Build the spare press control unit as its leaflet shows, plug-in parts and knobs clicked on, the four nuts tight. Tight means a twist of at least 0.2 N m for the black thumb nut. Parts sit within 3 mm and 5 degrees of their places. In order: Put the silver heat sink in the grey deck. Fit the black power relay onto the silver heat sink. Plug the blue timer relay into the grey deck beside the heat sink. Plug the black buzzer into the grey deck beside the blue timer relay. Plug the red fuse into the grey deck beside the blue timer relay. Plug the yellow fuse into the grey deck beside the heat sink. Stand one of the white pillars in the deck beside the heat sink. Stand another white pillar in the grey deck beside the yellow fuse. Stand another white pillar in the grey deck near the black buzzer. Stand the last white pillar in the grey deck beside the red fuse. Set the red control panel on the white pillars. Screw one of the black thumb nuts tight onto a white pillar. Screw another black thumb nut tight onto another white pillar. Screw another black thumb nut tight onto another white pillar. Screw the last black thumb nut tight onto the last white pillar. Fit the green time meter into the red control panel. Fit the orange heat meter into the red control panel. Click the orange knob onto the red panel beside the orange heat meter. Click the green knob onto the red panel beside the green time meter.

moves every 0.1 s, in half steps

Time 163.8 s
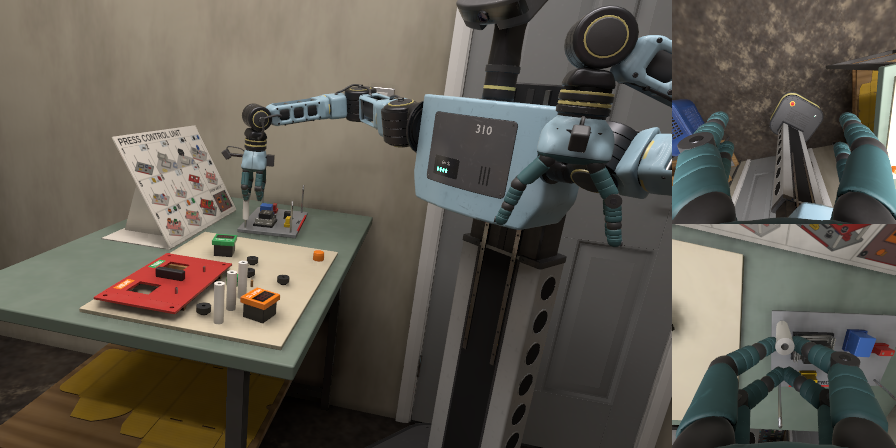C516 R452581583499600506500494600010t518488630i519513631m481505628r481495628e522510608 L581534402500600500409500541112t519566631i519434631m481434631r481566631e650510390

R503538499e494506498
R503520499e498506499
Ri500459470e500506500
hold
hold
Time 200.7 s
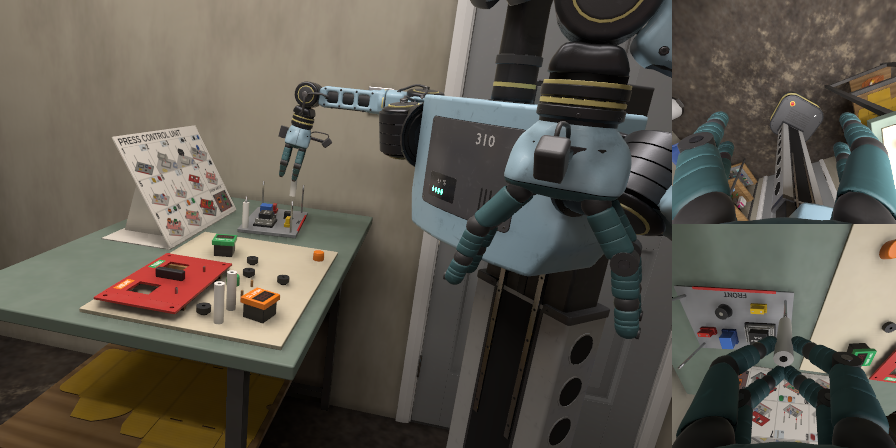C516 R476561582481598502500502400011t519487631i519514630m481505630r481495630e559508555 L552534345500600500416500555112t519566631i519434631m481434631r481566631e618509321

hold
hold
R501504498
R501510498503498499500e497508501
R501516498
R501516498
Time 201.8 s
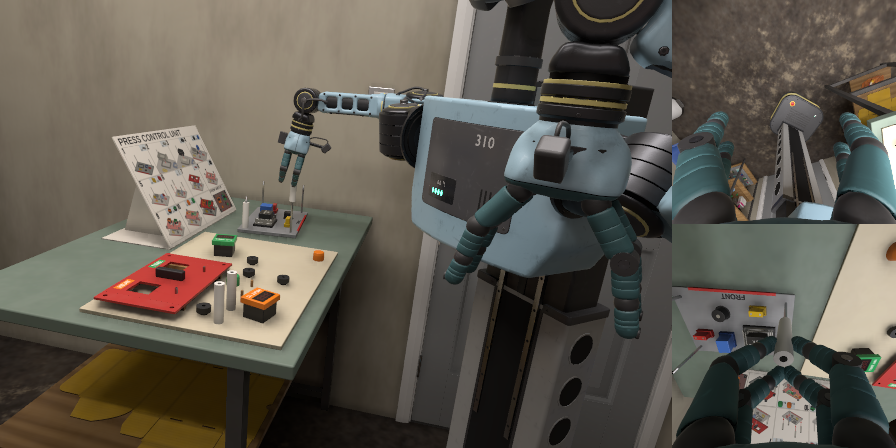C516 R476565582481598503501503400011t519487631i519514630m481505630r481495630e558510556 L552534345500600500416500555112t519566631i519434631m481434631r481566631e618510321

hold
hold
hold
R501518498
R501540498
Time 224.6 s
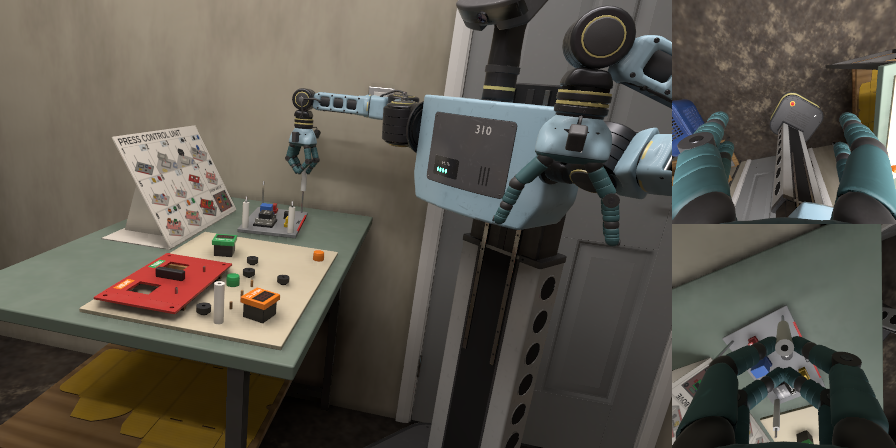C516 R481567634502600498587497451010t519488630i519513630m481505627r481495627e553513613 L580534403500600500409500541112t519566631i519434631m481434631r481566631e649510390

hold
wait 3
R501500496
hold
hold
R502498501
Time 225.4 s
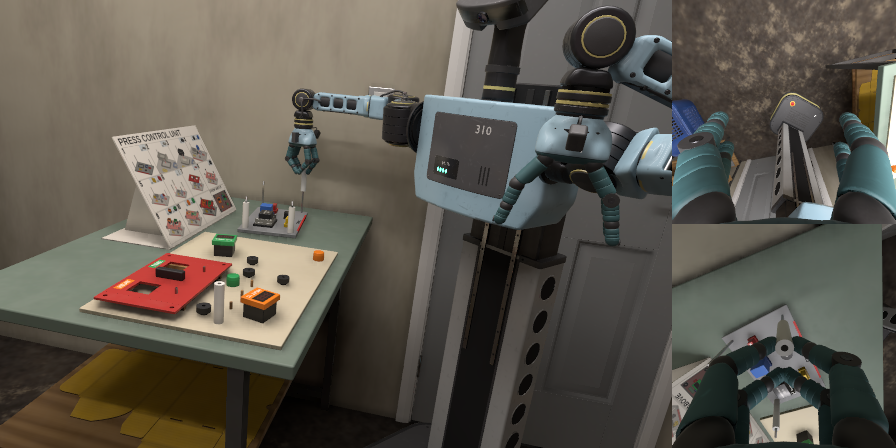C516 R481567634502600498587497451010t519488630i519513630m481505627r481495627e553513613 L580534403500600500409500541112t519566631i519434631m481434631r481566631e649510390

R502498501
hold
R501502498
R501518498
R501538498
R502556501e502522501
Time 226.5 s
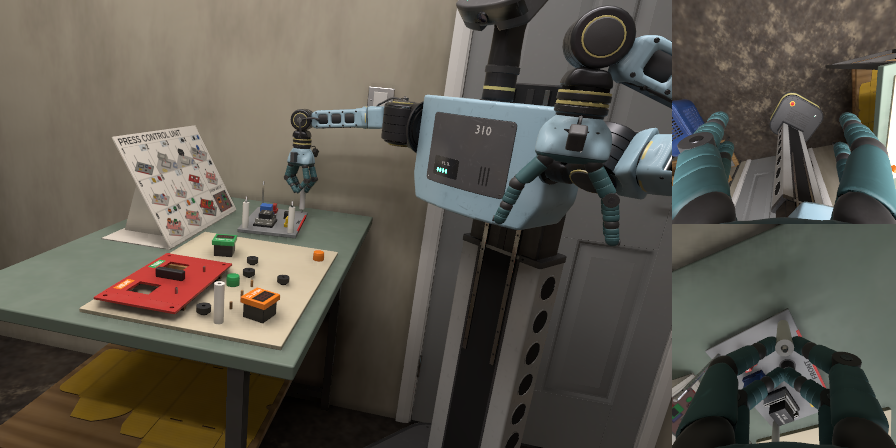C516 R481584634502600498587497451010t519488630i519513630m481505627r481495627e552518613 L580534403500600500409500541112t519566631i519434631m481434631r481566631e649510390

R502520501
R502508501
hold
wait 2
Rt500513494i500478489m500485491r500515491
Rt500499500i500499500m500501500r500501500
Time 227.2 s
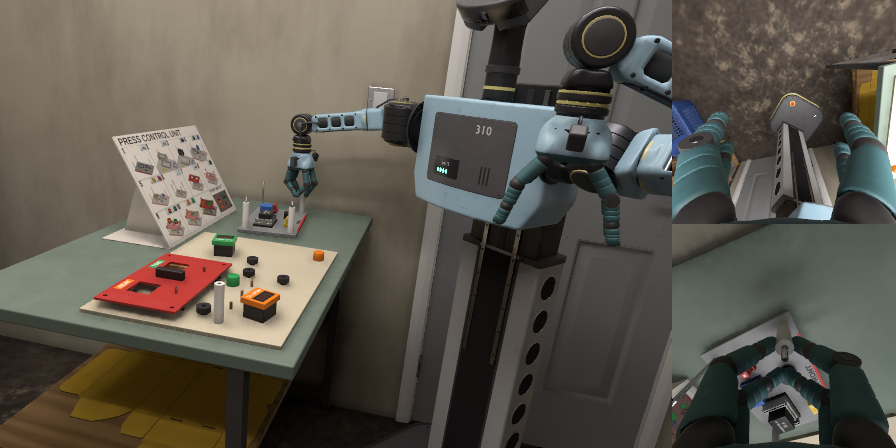C516 R481586634502600498587497451010t519488630i519513630m481505627r481495627e552518613 L580534403500600500409500541112t519566631i519434631m481434631r481566631e649510390

Rt500498500i500502500m500502500r500498500
Rt500496500i500504500m500504500r500496500
Rt500491500i500509500m500511501r500489501
Rt500489501i500510500m500513502r500487502
Rt500494501i500506500m500512503r500488503
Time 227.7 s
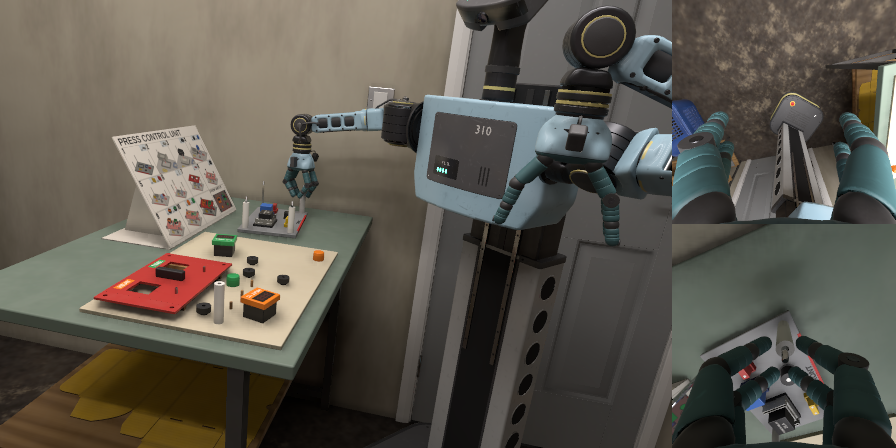C516 R481586634502600498587497451028t519478630i519522631m481515629r481485629e552518613 L580534403500600500409500541112t519566631i519434631m481434631r481566631e649510390

Rm500508502r500492502
Rm500505501r500495501
Rm500503501r500497501
hold
hold
R501476498t500499500i500501500m500502500r500498500
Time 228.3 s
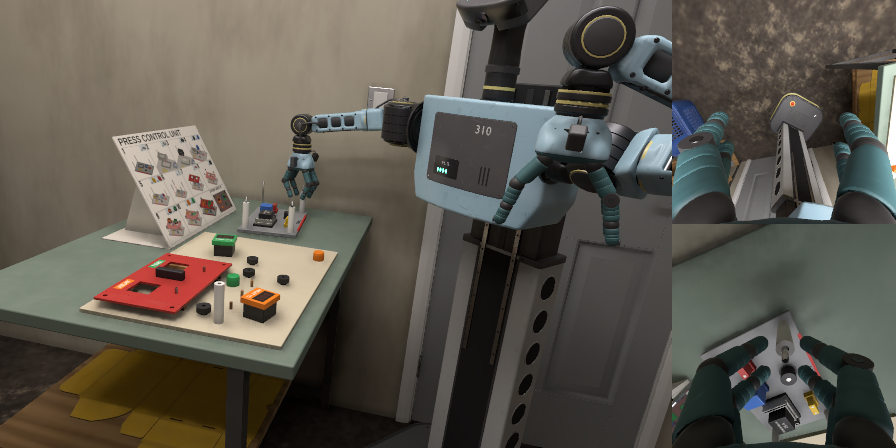C516 R481586634502600498587497451032t519476631i519524631m481524631r481477631e552518613 L580534403500600500409500541112t519566631i519434631m481434631r481566631e649510390

R499450496e506492500
R498422480500496500500e511484497
R495414458500490500500e509482499
R488430422500482500500
R481454391498474499500
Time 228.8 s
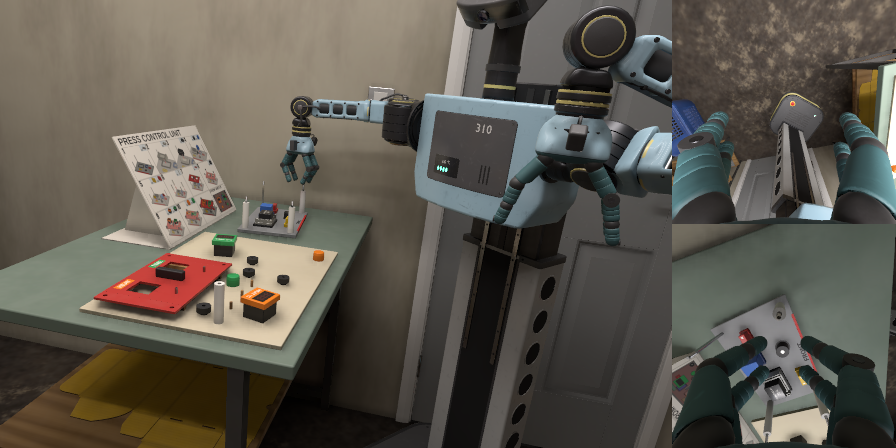C516 R479572626502600499590498456034t519475631i519525631m481525631r481475631e553515613 L580534403500600500409500541112t519566631i519434631m481434631r481566631e649509390

R479474367498470499500
R480484358498466499500e480502502
R480490356498466499500
R480490356497466501500
R480492356497466501500
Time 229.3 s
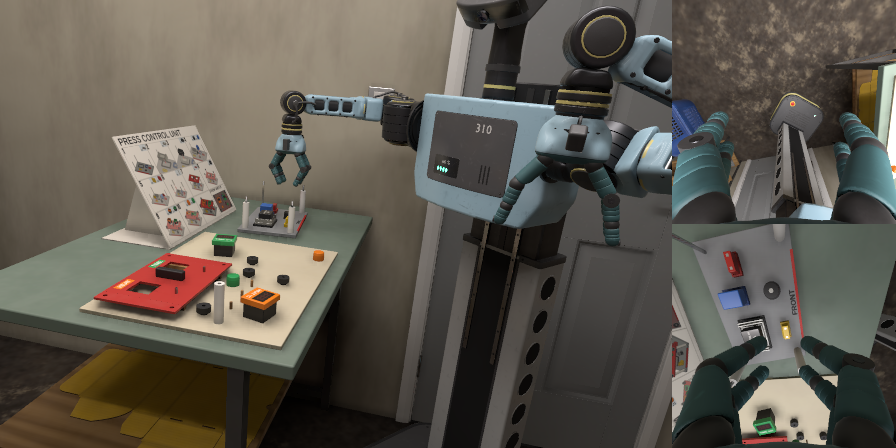C516 R475569596502600500598498479034t519475631i519525631m481525631r481475631e549514613 L580534403500600500409500541112t519566631i519434631m481434631r481566631e649509390

R483494355497466501500e437500498
R483496353498466499500e427506499
R485496354496466499500e416510493
R485494354497466501500e406506486
R486498356497464501500
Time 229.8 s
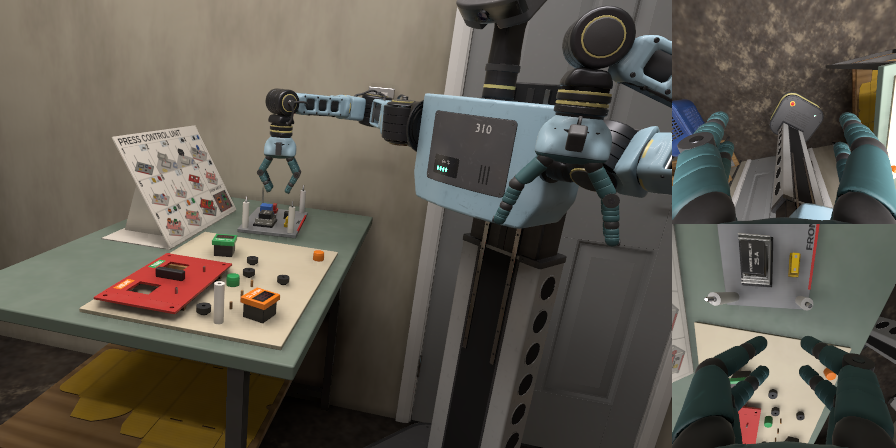C516 R471568566502600500600499504034t519475631i519525631m481525631r481475631e534514612 L580534403500600500409500541112t519566631i519434631m481434631r481566631e649509390

R487498355497464501500
R489498355498464499500
R490498353498466499500
R492498354497466501500
R492500354497466501500
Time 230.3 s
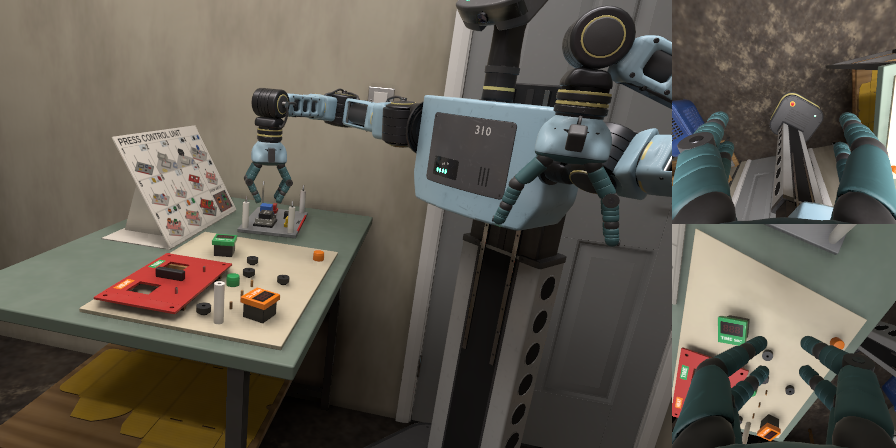C516 R468567535502600500596498529034t519475631i519525631m481525631r481475631e509516602 L580534402500600500409500541112t519566631i519434631m481434631r481566631e649510390

R493500355497466501500
R493502355497466501500
R495504355497464501500e406510391
R495504355497464501500e417506382
R497506356497466501500
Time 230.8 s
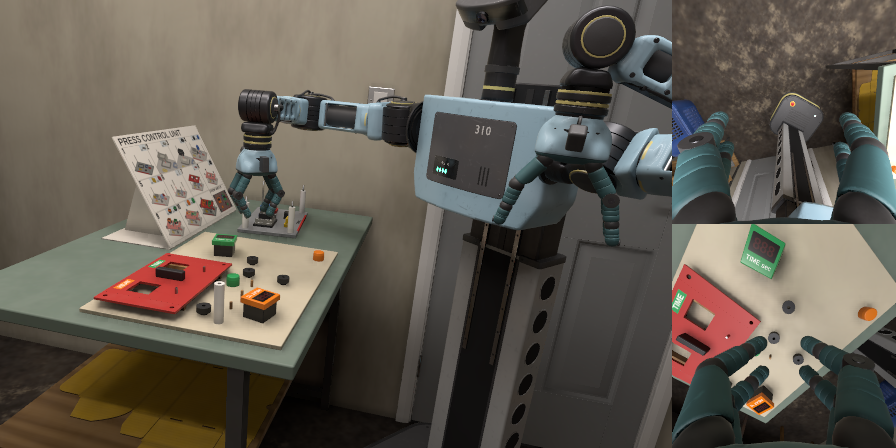C516 R466568508502600500587498550034t519475631i519525631m481525631r481475631e487518581 L580534402500600500409500541112t519566631i519434631m481434631r481566631e649510390

R498506354497466501500
R500508355497466503500
R500510355497464503500
R502512355497464503500
R502514355499466504500
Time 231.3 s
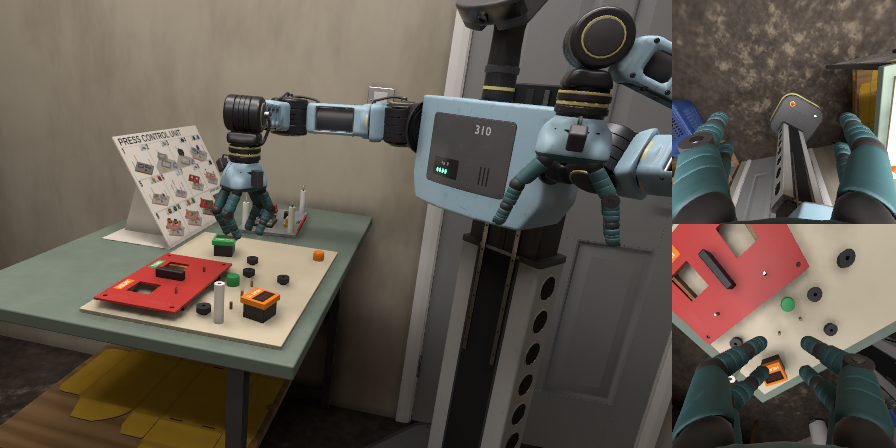C516 R465570477502600500571499570034t519475631i519525631m481525631r481475631e477520553 L580534402500600500409500541112t519566631i519434631m481434631r481566631e649510390

R503518358499466504500
R504524360497466503500
R504528368497468503500
R504532394497474503500
R504532425497482503500
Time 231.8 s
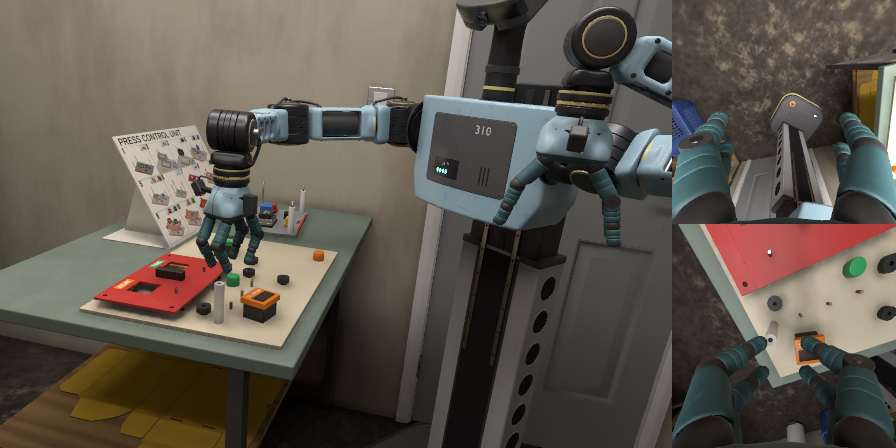C516 R466575449501600501553499585034t519475631i519525631m481525631r481475631e480522524 L580534402500600500409500541112t519566631i519434631m481434631r481566631e649510390

R502524461497490503500
hold
hold
hold
hold
hold
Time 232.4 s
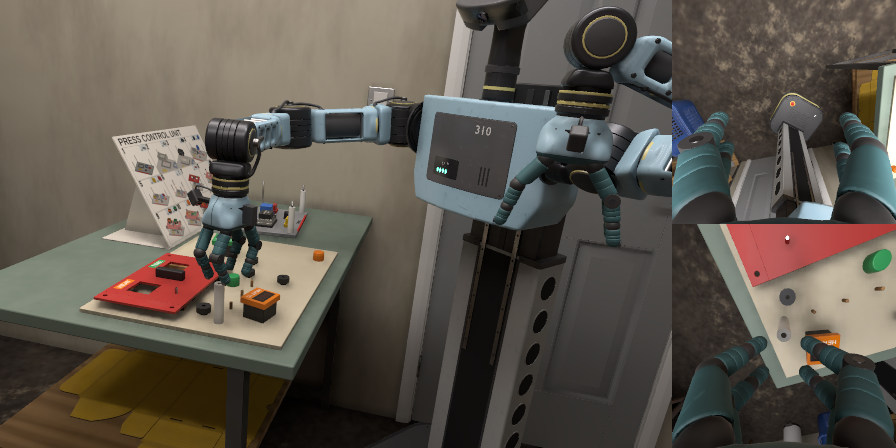C516 R466578443500600500549500587034t519475631i519525631m481525631r481475631e482523519 L580534402500600500409500541112t519566631i519434631m481434631r481566631e649510390

hold
hold
R501498504
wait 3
R501518503
R501536503
R504550501
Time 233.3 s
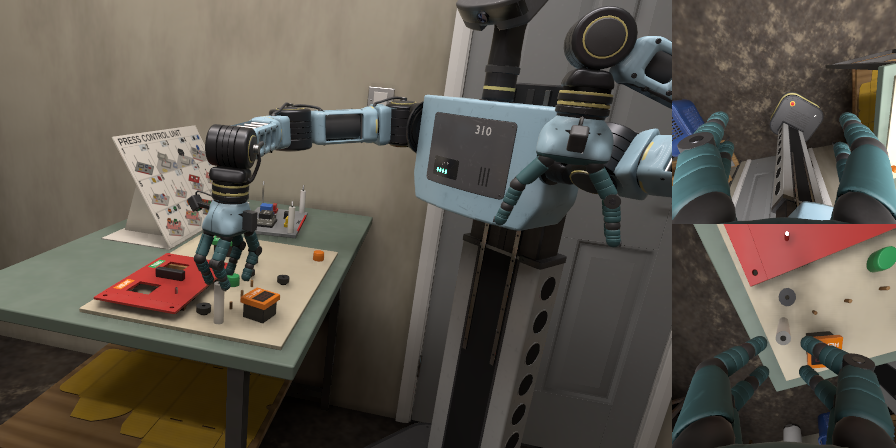C516 R466582444500600500549500587034t519475631i519525631m481525631r481475631e482524519 L580534402500600500409500541112t519566631i519434631m481434631r481566631e649510390

R502546501500500500500
R501532503
hold
hold
hold
Rt500506500i500495500m500494500r500506500
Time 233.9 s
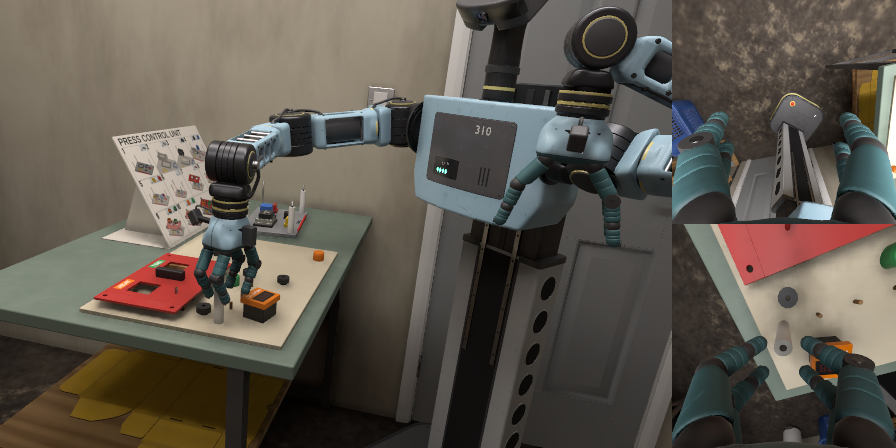C516 R466587443500600500549500587034t519475631i519525631m481525631r481475631e483527518 L580534402500600500409500541112t519566631i519434631m481434631r481566631e649510390

R502498501t500512500i500489500m500488500r500512500
Rt500512500i500489500m500488500r500512500
Rt500503499i500495499m500495499r500505499
Rt500511496i500482493m500482493r500518493
Rt500518491i500472485m500473485r500527485
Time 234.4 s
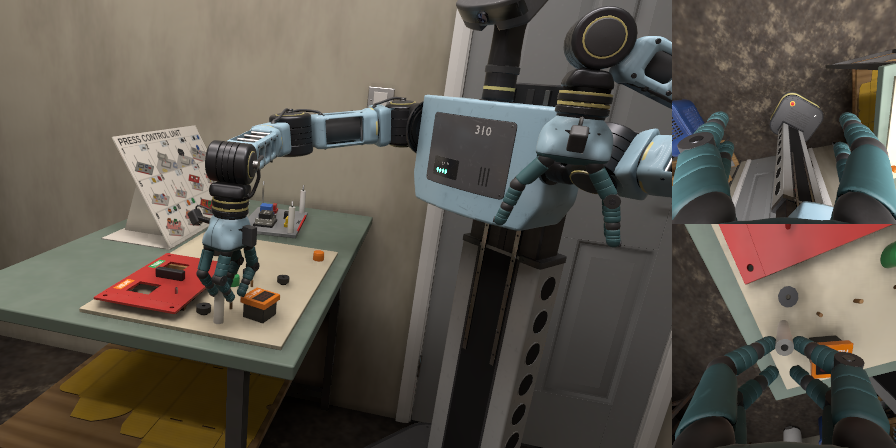C516 R466587443500600500549500587015t519485631i519516631m481514631r481486631e483527518 L580534402500600500409500541112t519566631i519434631m481434631r481566631e649510390

Rt500522489i500468482m500470482r500530482
Ri500470483m500478486r500522486
Rt500520490m500479487r500521487
Rt500519491i500471484m500480488r500520488
hold
Rt500518491r500519488
Ri500472485m500481489r500519489
Rt500518492
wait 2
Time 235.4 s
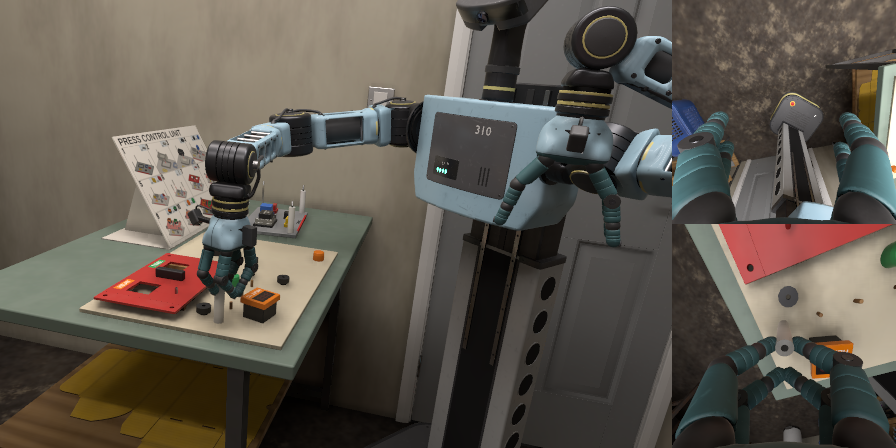C516 R466587443500600500549500587010t519487630i519514630m481505627r481495627e483527518 L580534402500600500409500541112t519566631i519434631m481434631r481566631e649510390

R501496503
R501486503t500517492i500473486m500482489r500517489
R501470503i500474487m500483490r500517490
R501452503t500516493
R501440504
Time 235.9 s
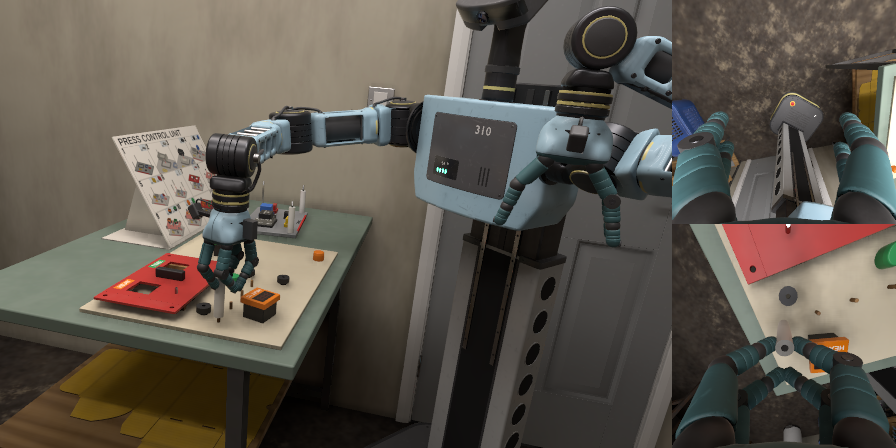C516 R466583443500600500549500587010t519487630i519514630m481505627r481495627e482525518 L580534402500600500409500541112t519566631i519434631m481434631r481566631e649510390

R501438504r500516491
R499444504
R501462503
hold
Ri500475487m500484491
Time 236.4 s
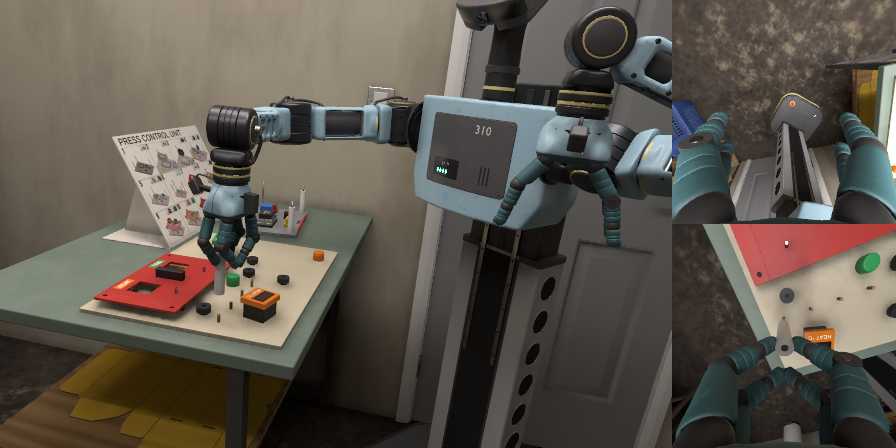C516 R466573443500600500549500587010t519487630i519514630m481505627r481495627e482521519 L580534402500600500409500541112t519566631i519434631m481434631r481566631e649510390

hold
hold
R498490525501504498500t500522488i500466479m500475483r500525483
R496480549501510498500t500524486i500463475m500472480r500527480
R491466583500518500500t500525486r500528479
R489460608500524500500
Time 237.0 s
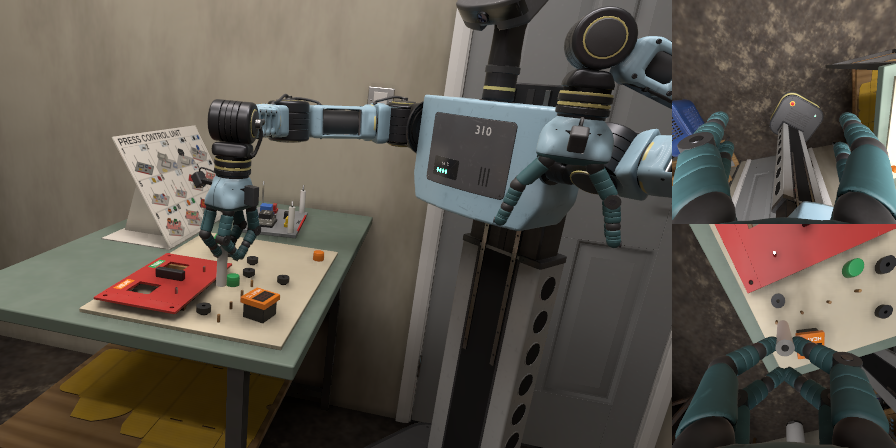C516 R466570449500600500553500585010t519488629i519514630m481505627r481495627e480520525 L580534402500600500409500541112t519566631i519434631m481434631r481566631e649510390

R488456627500528500500i500462475
R489456633501530498500
R489458635501532498500e495484623
R489460635501532496500e508480621
R488464637503532497500e516484617
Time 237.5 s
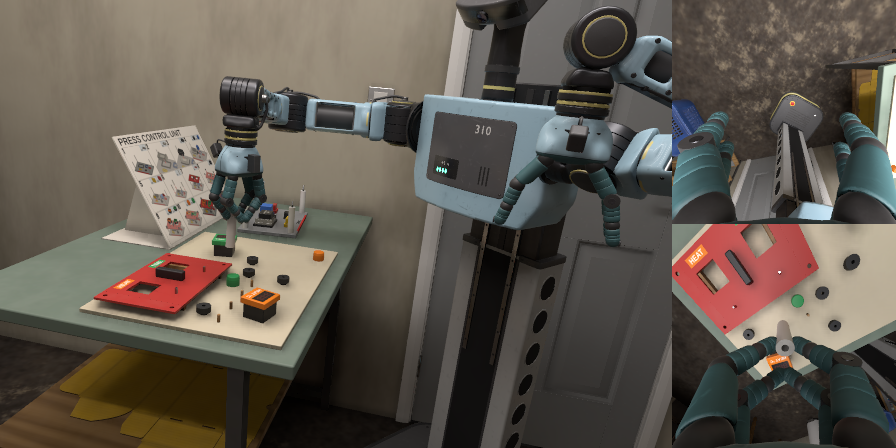C516 R463562473500600499569501573010t519488629i519514630m481505627r481495627e477517552 L580534402500600500409500541112t519566631i519434631m481434631r481566631e649510390

R488468637503532497500
R488470639503532499500
R488472639501532498500
R488476639501532498500
R489480640501532496500
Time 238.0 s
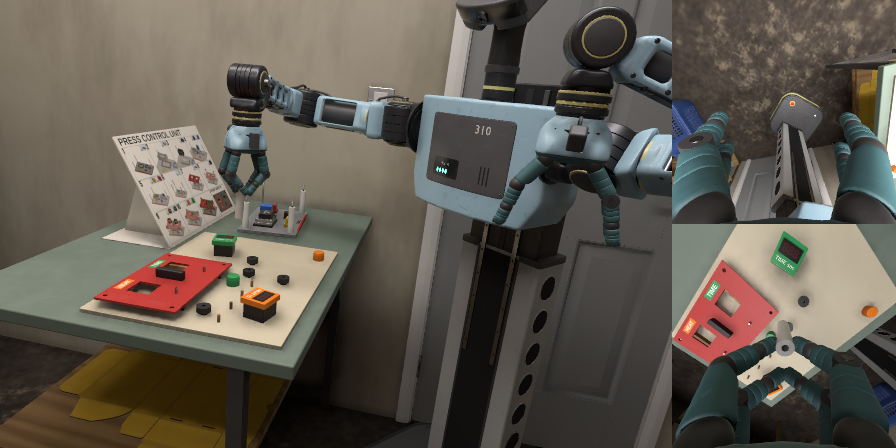C516 R460556505500600498585501553010t519488629i519514630m481505627r481495627e485515577 L580534402500600500409500541112t519566631i519434631m481434631r481566631e649510390

R489484640503534497500
R489488642503534497500
R487490641503534499500
R487492641503532499500
R489496642503532499500
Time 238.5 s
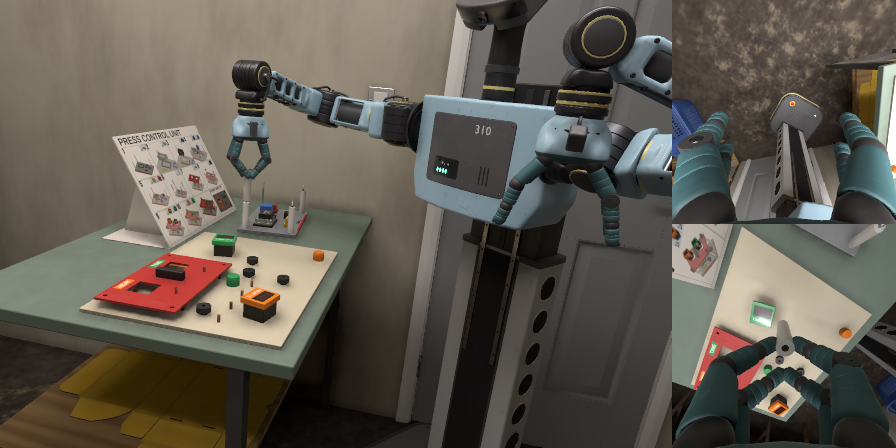C516 R457553531501600499594499533010t519488629i519514630m481505627r481495627e500515596 L580534402500600500409500541112t519566631i519434631m481434631r481566631e649510390

R489498640503532499500
R489500640503532499500e570504549
R489500640502532501500e566510541
R489500640502534501500
R489502642502534501500
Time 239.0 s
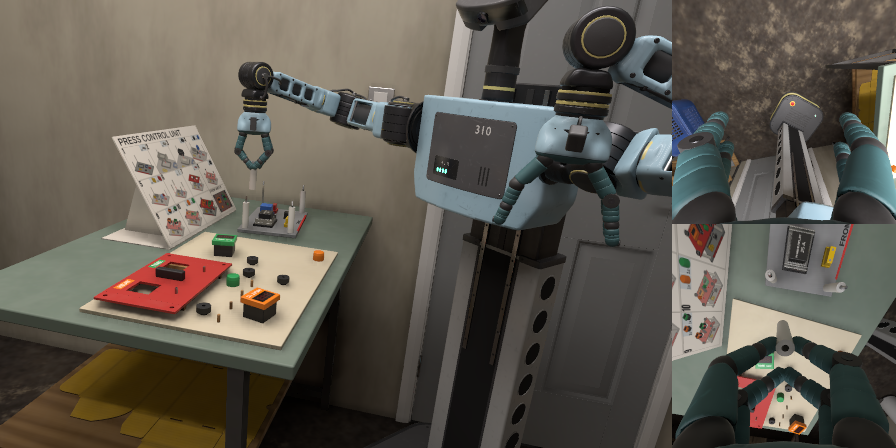C516 R454553564501600499600499508010t519488629i519514630m481505627r481495627e515516606 L580534403500600500409500541112t519566631i519434631m481434631r481566631e649510390

R489502642503534499500t500524487i500462473m500472479
R489502642503532499500
R489504640503532499500
R489504640503532499500
R489506640502534501500
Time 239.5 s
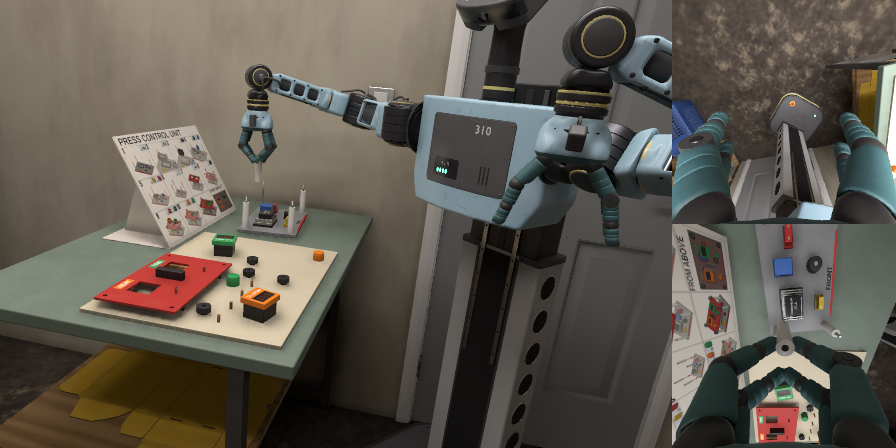C516 R452554593503600498599497484010t519488629i519514630m481505627r481495627e523516609 L580534403500600500409500541112t519566631i519434631m481434631r481566631e649510390

R489506642502534501500
R489508640504532501500
R488510639504532501500
R489512635504532499500
R489516627504530499500
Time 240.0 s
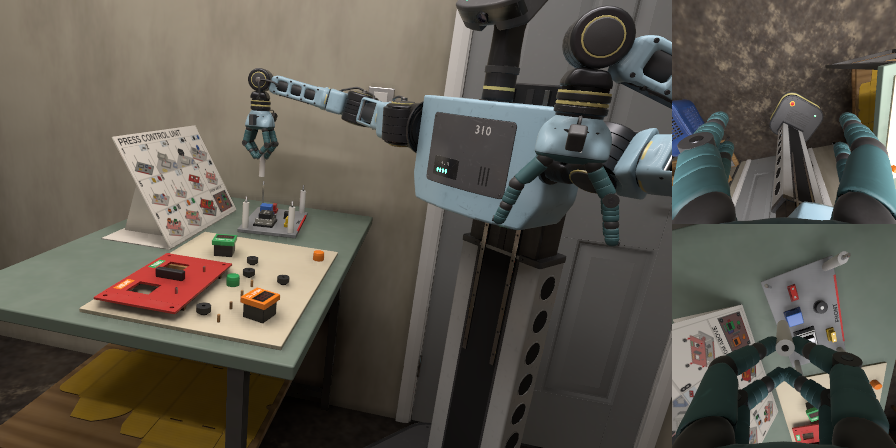C516 R449556620503600498593497463010t519488629i519514630m481505627r481495627e521514608 L580534403500600500409500541112t519566631i519434631m481434631r481566631e649510390

R493524597504524501500
R496530564504516501500
R500524532
hold
hold
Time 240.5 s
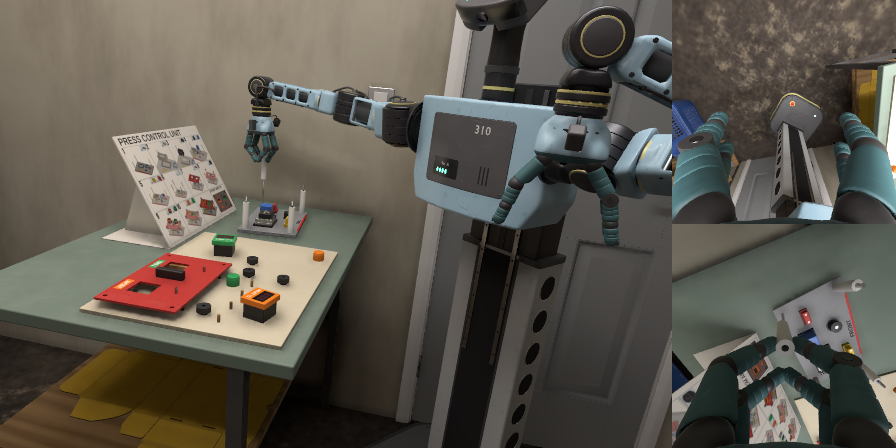C516 R447561636503600498587497451010t519488629i519514630m481505627r481495627e516514606 L580534403500600500409500541112t519566631i519434631m481434631r481566631e649510390

hold
R502498501
hold
R503502499
R503508497498500499500
R503512497
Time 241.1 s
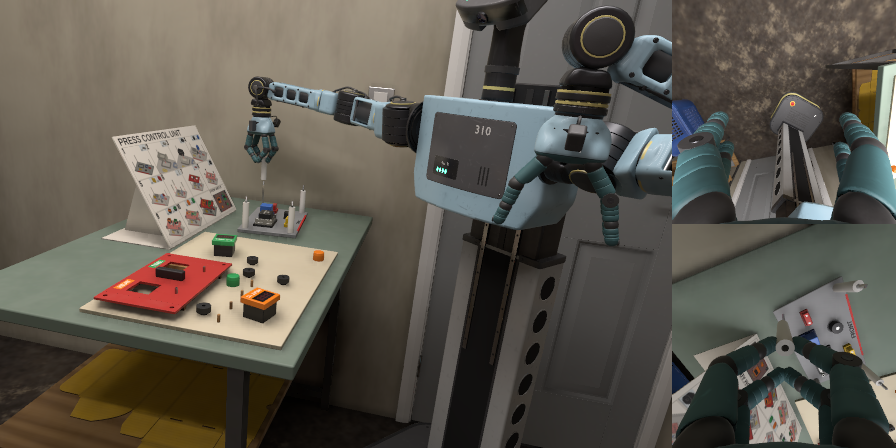C516 R447562636503600499587497451010t519488629i519514630m481505627r481495627e516514606 L580534403500600500409500541112t519566631i519434631m481434631r481566631e649510390

R503514499
R503514499
R503514499
R503514499
R502514501
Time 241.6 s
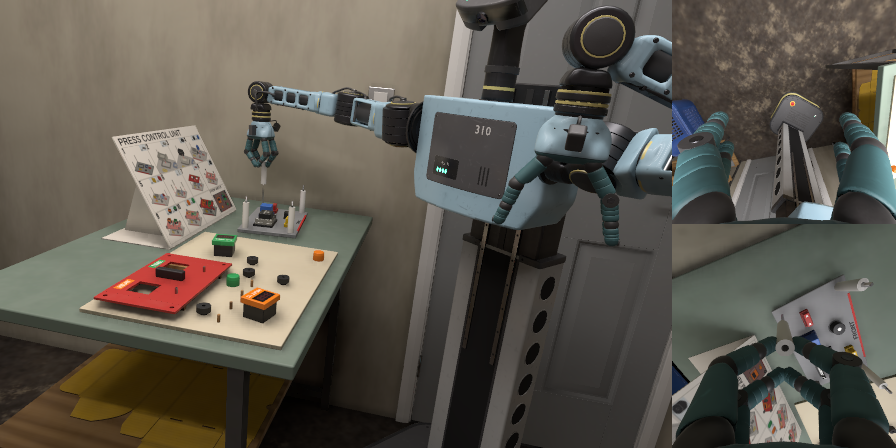C516 R448565636503600498587496451010t519488629i519514630m481505627r481495627e516515606 L580534403500600500409500541112t519566631i519434631m481434631r481566631e649510390

R502512501
hold
hold
hold
hold
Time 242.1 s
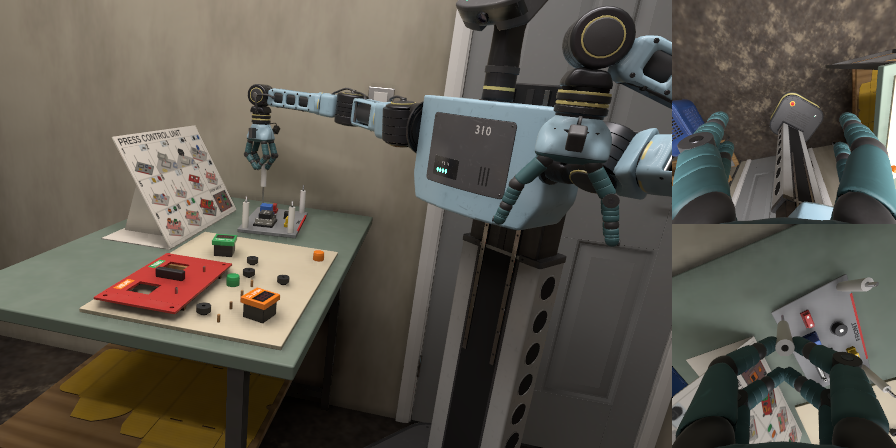C516 R448567636503600498587496451010t519488629i519514630m481505627r481495627e516515606 L580534403500600500409500541112t519566631i519434631m481434631r481566631e649510390

hold
Rt499523488
R503498499
R503510499
R503528499
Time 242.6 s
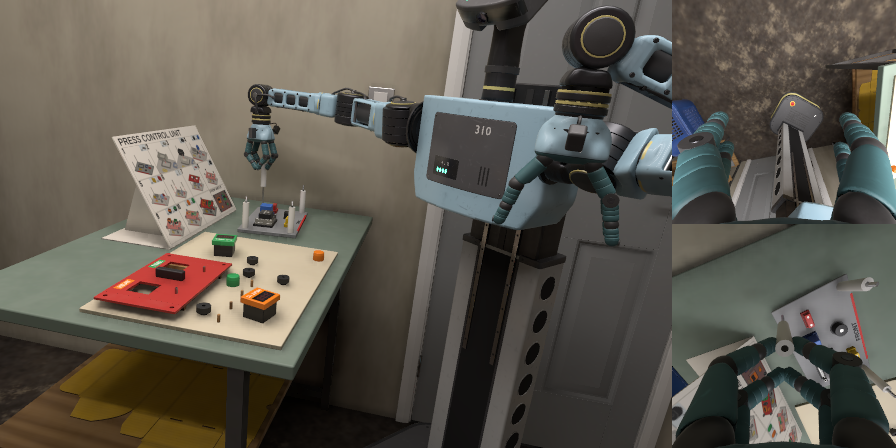C516 R447568636503600498587496451010t518488630i519514630m481505627r481495627e516515606 L580534403500600500409500541112t519566631i519434631m481434631r481566631e649510390

R503548499
R503560499
R503564499
R502564501
R502556501
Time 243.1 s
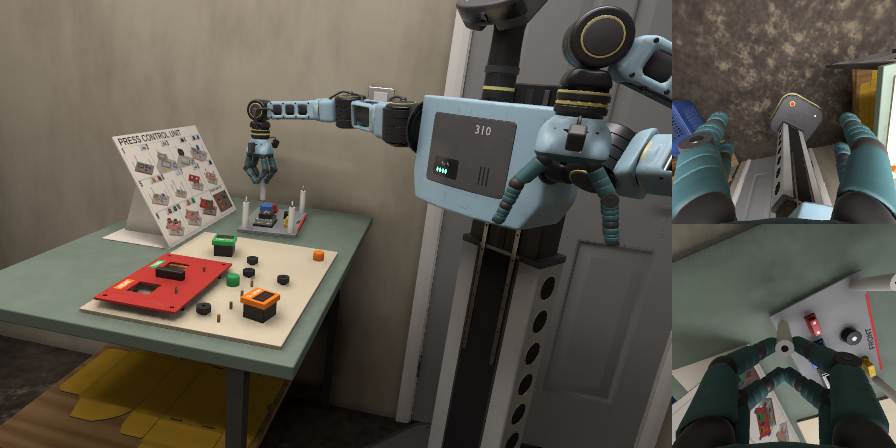C516 R448580636503600498587496451010t518488630i519514630m481505627r481495627e515516606 L580534403500600500409500541112t519566631i519434631m481434631r481566631e649510390

R502544501e493514496 Le498500499
R502528501
hold
R502504501
hold
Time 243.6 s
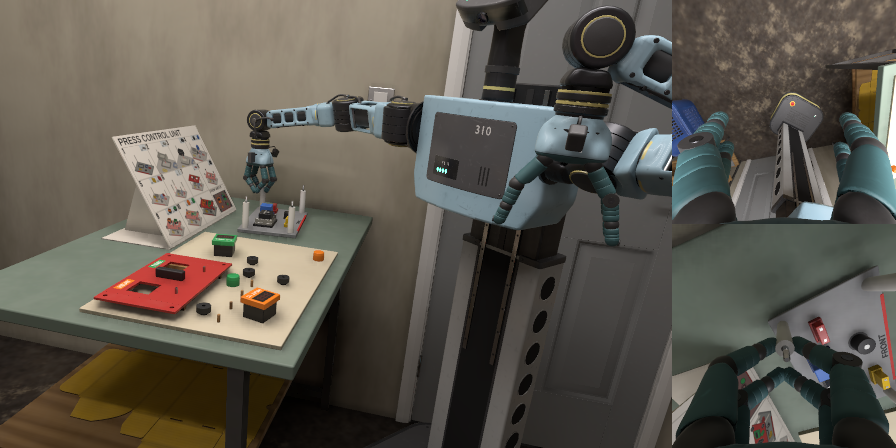C516 R448586636503600498587496451010t518488630i519514630m481505627r481495627e515518606 L580534403500600500409500541112t519566631i519434631m481434631r481566631e649510390

hold
Rt501518492i500469482m500478486r500522486
Rt500506498i500489495m500492496r500508496
Rt500499500i500501500m500501500r500499500
Rt500497500i500503500m500503500r500497500
Rt500495500i500504500m500505500r500495500
